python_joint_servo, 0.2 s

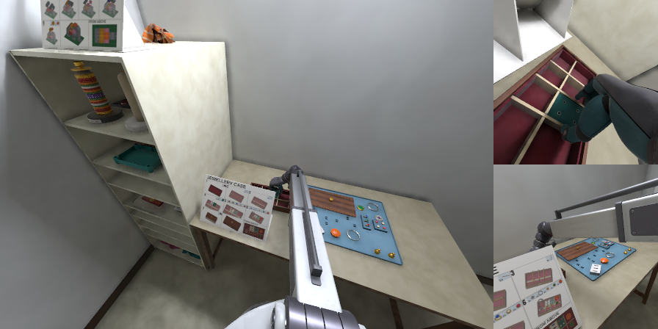R joints 25 76 279 38 -75 -93, 761 -206 54, -1 0 -100, 53 85 -1, 35, tips 15 10 122, 15 85 123, 6 36 85, -9 31 76, -18 31 67. Torso joints 703. Base. Camera 38 151 934, 76 -17 -63, -22 -98 0
arm.servo_j([0.432, 1.320, 0.279, 0.659, -1.303, -1.620])
arm.gripper.move(0.035)
arm.move_thumb(0.015, 0.010, 0.122)
arm.move_index(0.015, 0.085, 0.123)
arm.move_middle(0.006, 0.036, 0.085)
arm.move_ring(-0.009, 0.031, 0.076)
arm.move_little(-0.018, 0.031, 0.067)
torso.move(0.703)
base.move(0.000, 0.000, 0.000)

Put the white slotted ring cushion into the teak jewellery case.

arm.servo_j([0.434, 1.335, 0.275, 0.656, -1.316, -1.612])
arm.gripper.move(0.038)
arm.move_thumb(0.015, 0.008, 0.122)
arm.move_index(0.015, 0.087, 0.123)
arm.move_middle(0.006, 0.036, 0.086)
arm.move_ring(-0.009, 0.032, 0.077)
arm.move_little(-0.018, 0.032, 0.070)
